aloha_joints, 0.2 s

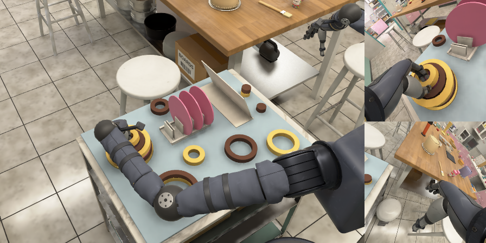R joints 85 43 -70 87 -119 79 -138, 660 -230 262, 0 0 -100, 100 0 0, 96, tips 15 -12 123, 21 106 124, 4 106 125, -13 107 122, -28 104 102. L joints 28 66 -13 63 91 -66 -33, 536 580 103, 0 -16 -99, -98 20 -3, 14, tips 15 -32 124, 23 -61 126, 6 -60 125, -10 -41 60, -21 -41 54. Torso joints 684. Base. Camera -323 652 1128, 64 -21 -74, -31 -95 0
[0.483, 1.158, -0.223, 1.107, 1.596, -1.155, -0.573, 0.14, 0.015, -0.032, 0.124, 0.023, -0.061, 0.126, 0.006, -0.060, 0.125, -0.010, -0.041, 0.060, -0.021, -0.041, 0.054, 1.485, 0.743, -1.216, 1.521, -2.085, 1.381, -2.410, 1.00, 0.015, -0.012, 0.123, 0.021, 0.106, 0.124, 0.004, 0.106, 0.125, -0.013, 0.107, 0.122, -0.028, 0.104, 0.102, 0.684, 0.000, 0.000, 0.000]

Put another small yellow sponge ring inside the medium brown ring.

[0.473, 1.156, -0.222, 1.107, 1.588, -1.136, -0.573, 0.00, 0.015, -0.038, 0.122, 0.023, -0.059, 0.124, 0.006, -0.057, 0.124, -0.010, -0.041, 0.060, -0.021, -0.041, 0.054, 1.485, 0.743, -1.216, 1.521, -2.085, 1.381, -2.410, 1.00, 0.015, -0.012, 0.123, 0.021, 0.106, 0.124, 0.004, 0.106, 0.125, -0.013, 0.107, 0.122, -0.028, 0.104, 0.102, 0.684, 0.000, 0.000, 0.000]
